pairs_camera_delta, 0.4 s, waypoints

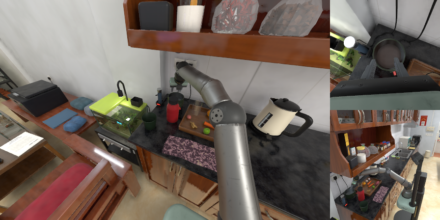R 81 -147 804, -7 33 94, 100 -3 9, 48. Base. Head 26 40. Camera 588, 0 -77 -64

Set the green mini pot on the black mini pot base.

position x=-10 y=-3 z=-7 rotation rx=-0.1 ry=-0.1 rz=+0.0 | base forward=+0 left=+0 turn_left=+0.0
